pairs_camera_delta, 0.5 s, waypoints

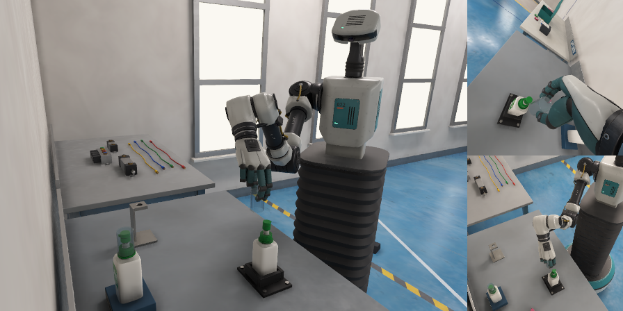R 62 95 826, -1 97 25, 30 24 -92, 28, tips 15 24 124, 24 67 125, 7 68 125, -10 42 56, -22 42 51. Base. Camera 1375, 2 -96 -28

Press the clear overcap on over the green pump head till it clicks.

position x=+22 y=+10 z=-18 rotation rx=+0.0 ry=-4.2 rz=-1.3 grip=-15 thumb thumb_x=+1 thumb_y=+19 thumb_z=-5 index index_x=-2 index_y=-9 index_z=-3 middle middle_x=-1 middle_y=-10 middle_z=-4 ring ring_x=+0 ring_y=+0 ring_z=+0 little little_x=+1 little_y=-1 little_z=+0 | base forward=+0 left=+0 turn_left=+0.0
